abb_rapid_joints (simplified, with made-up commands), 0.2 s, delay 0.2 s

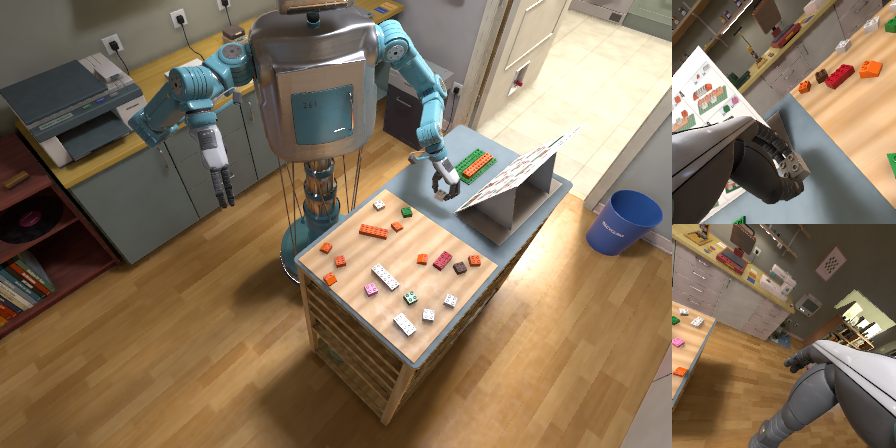R joints 78 55 -36 109 67 -105 38, 475 -318 442, 0 0 -100, 100 0 0, 96, tips 15 -12 123, 21 106 124, 4 106 125. L joints -11 41 -9 127 4 -82 63, 357 360 73, 0 0 -100, -83 -56 0, 27, tips 16 -23 125, 24 -66 126, 7 -66 125. Torso joints 433. Base. Camera 1140 -232 1099, -59 15 -80, 26 96 -1
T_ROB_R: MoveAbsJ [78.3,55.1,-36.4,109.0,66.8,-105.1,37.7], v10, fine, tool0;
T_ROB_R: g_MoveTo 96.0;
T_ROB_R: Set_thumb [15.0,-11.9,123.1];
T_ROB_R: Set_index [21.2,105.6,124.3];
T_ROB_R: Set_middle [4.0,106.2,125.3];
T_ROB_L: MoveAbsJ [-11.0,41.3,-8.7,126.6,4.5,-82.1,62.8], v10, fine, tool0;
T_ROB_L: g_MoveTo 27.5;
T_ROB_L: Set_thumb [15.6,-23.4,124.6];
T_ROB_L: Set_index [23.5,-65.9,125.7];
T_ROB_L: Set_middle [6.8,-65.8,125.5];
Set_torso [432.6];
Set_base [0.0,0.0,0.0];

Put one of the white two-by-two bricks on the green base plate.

T_ROB_R: MoveAbsJ [78.4,55.1,-36.4,109.0,66.8,-105.1,37.7], v10, fine, tool0;
T_ROB_L: MoveAbsJ [-21.2,37.8,-1.4,132.1,-1.9,-90.1,73.8], v300, fine, tool0;
T_ROB_L: g_MoveTo 12.8;
T_ROB_L: Set_thumb [16.2,-31.6,123.1];
T_ROB_L: Set_index [23.7,-61.9,124.8];
T_ROB_L: Set_middle [6.6,-62.3,124.0];
Set_base [0.0,-0.1,0.0];
